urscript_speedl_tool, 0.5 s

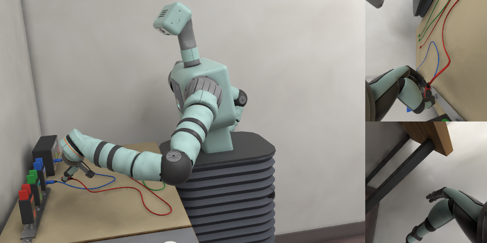R -44 735 1749, -36 91 21, -79 -42 44, 81, tips 13 -10 103, 18 89 104, 3 90 105. L -391 469 1118, -59 80 10, -14 1 -99, 2, tips 15 -29 91, 15 -49 92, 6 -37 53. Base. Camera 1358, -1 26 97, 100 5 0

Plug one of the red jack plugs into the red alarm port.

speedl(in_tool([0.000, 0.000, 0.000, 0.00, 0.00, 0.00]), a=5) # right
rq_move(0) # right
set_thumb([0.000, 0.000, 0.000]) # right
set_index([0.000, 0.000, 0.000]) # right
set_middle([0.000, 0.000, 0.000]) # right
speedl(in_tool([-0.003, 0.203, -0.018, -0.31, 0.03, -0.41]), a=5) # left
rq_move(255) # left
set_thumb([0.001, -0.004, -0.002]) # left
set_index([0.001, 0.004, -0.002]) # left
set_middle([0.000, 0.000, 0.000]) # left
set_base([0.000, 0.000, 0.000])
